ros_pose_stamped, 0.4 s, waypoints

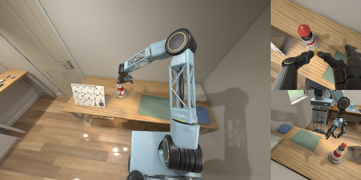R 731 360 339, 37 12 -92, 31 -95 0, 9, tips 0 -18 175, 30 100 174, 0 14 177, -30 95 176. Camera 16 206 1086, 63 2 -78, 3 -100 0
pose: {position: {x: 0.7313, y: 0.3603, z: 0.3395}, orientation: {x: -0.968, y: -0.152, z: -0.198, w: 0.030}}
gripper: {position: 0.0090}
thumb: {thumb_x: 0.0000, thumb_y: -0.0180, thumb_z: 0.1746}
index: {index_x: 0.0303, index_y: 0.1003, index_z: 0.1744}
middle: {middle_x: 0.0000, middle_y: 0.0143, middle_z: 0.1767}
ring: {ring_x: -0.0303, ring_y: 0.0949, ring_z: 0.1764}

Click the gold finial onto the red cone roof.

pose: {position: {x: 0.7727, y: 0.4174, z: 0.3815}, orientation: {x: -0.964, y: -0.172, z: -0.199, w: 0.038}}
gripper: {position: 0.0000}
thumb: {thumb_x: 0.0000, thumb_y: 0.0025, thumb_z: 0.1653}
index: {index_x: 0.0303, index_y: 0.0999, index_z: 0.1746}
middle: {middle_x: 0.0000, middle_y: -0.0165, middle_z: 0.1604}
ring: {ring_x: -0.0303, ring_y: 0.0945, ring_z: 0.1766}
